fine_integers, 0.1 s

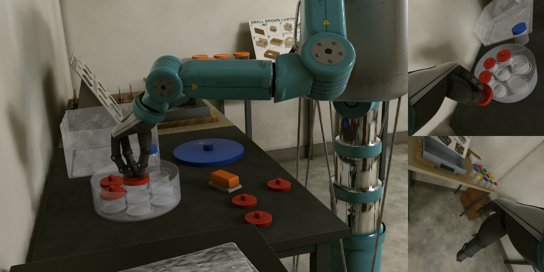R 356 -466 941, 0 0 -100, 100 0 0, 96, tips 15 -12 123, 21 106 124, 4 106 125. L 281 585 917, 0 0 -100, -99 -12 0, 4, tips 15 -37 125, 25 -56 126, 6 -57 125. Base. Camera -342 1220 1262, 55 -78 -31, -83 -56 -6
35642,-46620,94143,22218,22205,-23,9600,1502,-1200,12308,2122,10562,12426,404,10631,12533,28089,58523,91667,23480,-20855,-74,424,1453,-3711,12472,2477,-5603,12605,590,-5666,12546,0,0,0

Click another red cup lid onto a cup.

35649,-46614,94151,22214,22206,-20,9600,1500,-1198,12309,2123,10560,12426,403,10630,12534,30292,56478,90897,22631,-21804,-16,0,1585,-4790,12152,2323,-5051,12433,573,-5288,12378,-1,4,1
